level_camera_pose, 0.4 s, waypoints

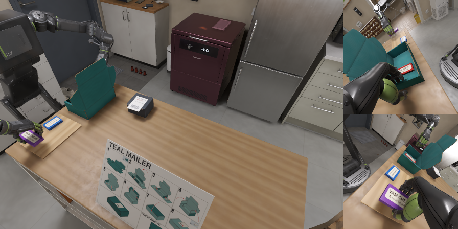R -661 769 588, 0 100 1, 48 -1 88, 50, tips 16 14 124, 21 78 126, 4 79 125, -12 79 122, -28 74 109. L -430 733 1066, -1 100 1, 30 -1 95, 30, tips 15 -24 125, 21 -69 126, 4 -69 125, -13 -70 122, -28 -72 109. Base. Camera 1702, 2 71 70, 100 -3 0
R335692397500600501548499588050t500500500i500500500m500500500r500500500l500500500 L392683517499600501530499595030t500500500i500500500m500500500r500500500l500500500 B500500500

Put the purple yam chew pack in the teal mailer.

R341683409500600501547499588035t500514498i500491499m500496499r500498500 L392683516499600501530500595029i500501499
